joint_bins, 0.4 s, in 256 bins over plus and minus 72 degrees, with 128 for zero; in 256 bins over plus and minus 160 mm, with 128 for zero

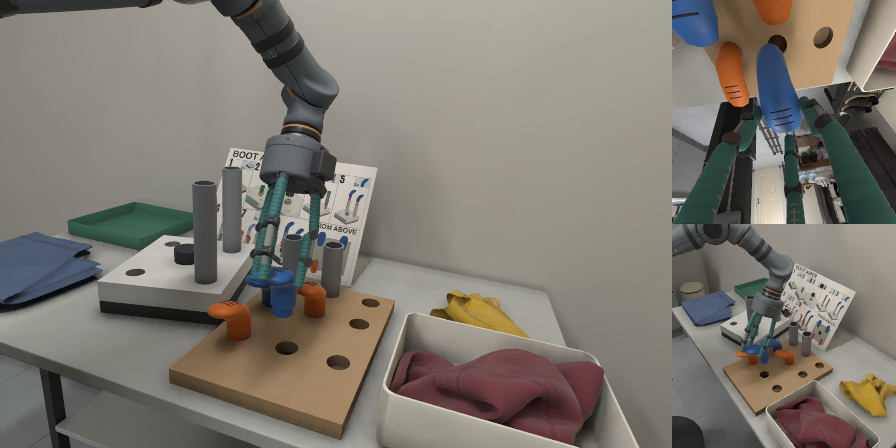R joints 38 -9 60 74 -43 84 101, 435 -343 174, -49 -6 -87, 52 -82 -23, 62. Torso joints 901. Base. Camera -56 -584 430, 91 28 -30, 32 -94 8

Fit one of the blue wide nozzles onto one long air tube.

119 117 106 142 117 128 104 105 128 128 128 128
